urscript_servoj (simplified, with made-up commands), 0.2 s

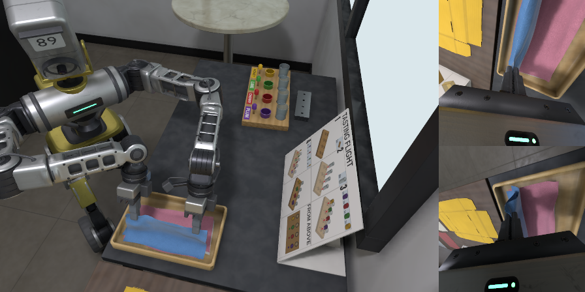R joints 105 8 -99 90 -93 98 -141, 461 -29 880, 25 -29 -92, -59 71 -39, 2. L joints 98 25 -95 68 100 -69 82, 602 87 880, 24 -30 -92, -59 71 -38, 2. Torso joints 271. Base. Camera 968 -123 1665, -54 42 -73, 60 80 1
right: servoj([1.8341, 0.1471, -1.7253, 1.5686, -1.6144, 1.7124, -2.4554])
right: rq_move(249)
left: servoj([1.7124, 0.4343, -1.6528, 1.1828, 1.7540, -1.2088, 1.4309])
left: rq_move(251)
set_torso([0.271])
set_base([0.000, 0.000, 0.0000])

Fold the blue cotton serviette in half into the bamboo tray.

right: servoj([1.8240, 0.1052, -1.7450, 1.5766, -1.6300, 1.7186, -2.4082])
right: rq_move(244)
left: servoj([1.6942, 0.5081, -1.6540, 1.2872, 1.7237, -1.1514, 1.4603])
left: rq_move(255)
set_base([0.000, 0.000, -0.0001])
